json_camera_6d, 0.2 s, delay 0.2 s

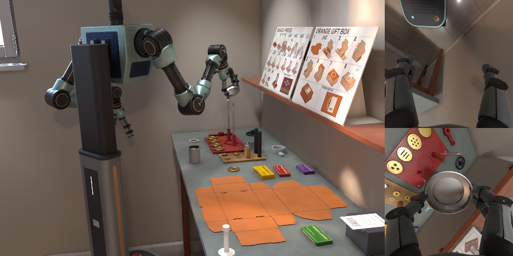R 205 -199 2067, 36 73 58, 45 -68 58, 80, tips 0 -50 146, 12 47 147, -12 46 147. L -394 25 2217, 13 93 34, -75 -13 65, 126, tips 0 75 145, 12 -74 147, -12 -74 147. Base. Camera 645, -4 -97 -25
{"right": {"position": [0.205, -0.199, 2.067], "rotation": [-0.818, -0.046, 0.573, 0.446, -0.679, 0.583], "gripper": 0.080, "thumb": [0.000, -0.050, 0.146], "index": [0.012, 0.047, 0.147], "middle": [-0.012, 0.046, 0.147]}, "left": {"position": [-0.394, 0.025, 2.217], "rotation": [-0.648, 0.344, -0.679, -0.750, -0.134, 0.648], "gripper": 0.126, "thumb": [0.000, 0.075, 0.145], "index": [0.012, -0.074, 0.147], "middle": [-0.012, -0.074, 0.147]}, "base": [0.000, 0.000, 0.000]}

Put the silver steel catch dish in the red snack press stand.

{"right": {"position": [0.208, -0.198, 2.067], "rotation": [-0.818, -0.049, 0.572, 0.448, -0.679, 0.582], "gripper": 0.065, "thumb": [0.000, -0.035, 0.145], "index": [0.012, 0.032, 0.146], "middle": [-0.012, 0.032, 0.146]}, "left": {"position": [-0.392, 0.025, 2.216], "rotation": [-0.649, 0.344, -0.679, -0.750, -0.135, 0.648], "gripper": 0.126, "thumb": [0.000, 0.075, 0.145], "index": [0.012, -0.074, 0.147], "middle": [-0.012, -0.074, 0.147]}, "base": [-0.004, 0.018, -0.044]}
